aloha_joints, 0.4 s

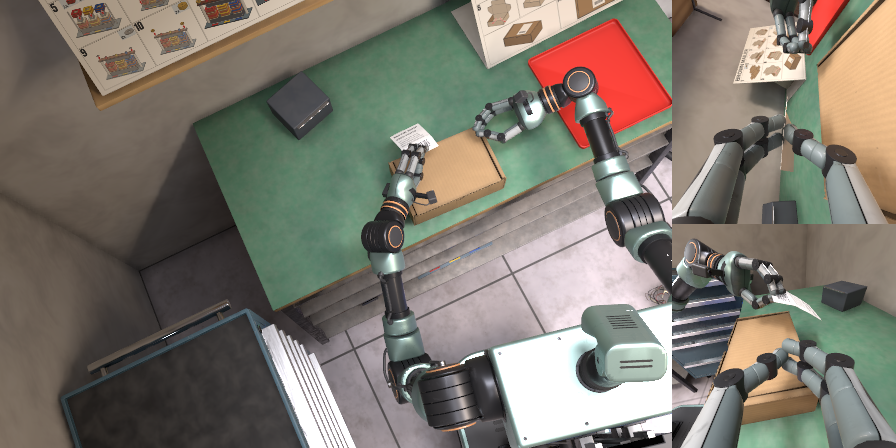R joints 50 -2 47 69 -93 8, 643 2 955, -4 94 -34, 100 3 -4, 0, tips 0 -4 144, 12 6 146, -12 4 146. L joints 8 11 110 52 -51 -21, 624 151 973, 79 -56 -24, -34 -8 -94, 0, tips 0 6 145, 12 -6 146, -12 -7 146. Torso joints 667. Base. Camera 9 281 2571, 30 6 -95, -23 -97 -13
[0.137, 0.186, 1.928, 0.906, -0.894, -0.361, 0.00, 0.000, 0.006, 0.145, 0.012, -0.006, 0.146, -0.012, -0.007, 0.146, 0.866, -0.036, 0.818, 1.200, -1.628, 0.139, 0.00, 0.000, -0.004, 0.144, 0.012, 0.006, 0.146, -0.012, 0.004, 0.146, 0.667, 0.000, 0.000, 0.000]

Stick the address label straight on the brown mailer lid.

[0.005, -0.050, 2.093, 0.790, -1.037, -0.468, 0.00, 0.000, -0.004, 0.140, 0.012, 0.003, 0.142, -0.012, 0.003, 0.142, 0.866, -0.036, 0.816, 1.200, -1.627, 0.138, 0.00, 0.000, -0.003, 0.144, 0.012, 0.005, 0.146, -0.012, 0.002, 0.146, 0.667, 0.000, 0.000, 0.000]
